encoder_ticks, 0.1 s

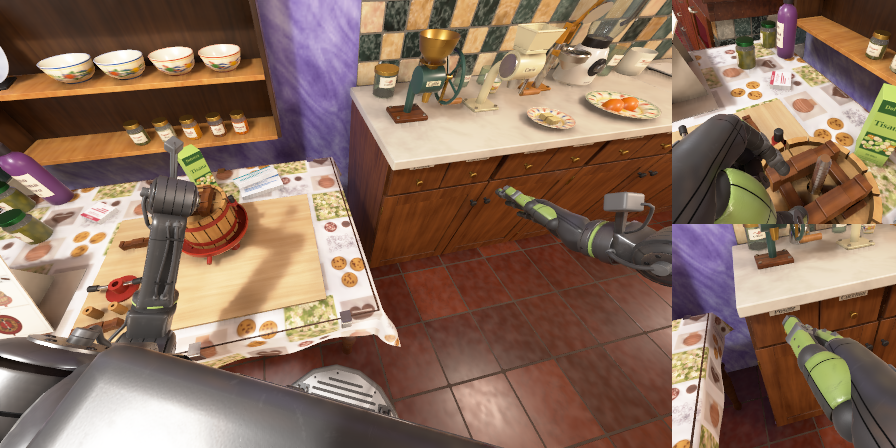R joints 67 83 -76 120 -99 30 -121, 460 -241 285, 7 67 -74, 99 -10 1, 28, tips 55 104 74, 26 141 100, 5 154 102, -18 145 97, -40 123 85. L joints 7 28 14 122 -13 -101 98, 432 492 235, 61 13 -78, 22 -98 1, 19, tips 15 -23 124, 15 -70 126, 7 -43 74, -10 -40 66, -21 -39 60. Torso joints 447. Base. Camera 96 16 675, 61 14 -78, 22 -98 0
2811,2991,1188,3416,919,2392,674,28,55,104,74,26,141,100,5,154,102,-18,145,97,-40,123,85,2129,2364,2210,3440,1899,893,3163,19,15,-23,124,15,-70,126,7,-43,74,-10,-40,66,-21,-39,60,447,0,0,2048

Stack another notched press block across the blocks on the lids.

2811,2990,1188,3415,919,2392,674,28,55,104,74,26,144,96,5,154,102,-18,144,98,-40,123,85,2030,2404,2299,3493,2048,928,3056,18,15,-23,124,15,-70,126,7,-43,73,-10,-40,65,-21,-39,60,447,0,0,2048
